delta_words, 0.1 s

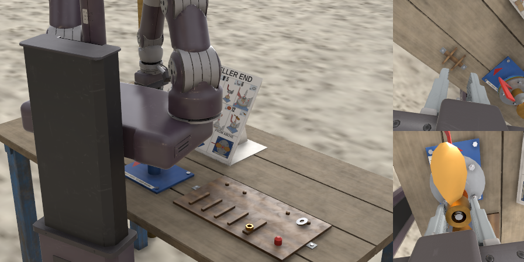R -134 727 1734, -1 100 3, 69 -2 73, 36. L -359 638 1953, 0 100 0, 97 0 -25, 30. Base. Camera 945, 0 42 91, 100 0 0

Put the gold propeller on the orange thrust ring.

R right 1 near 1 tipaway 0 close 34 L right 0 B500500500
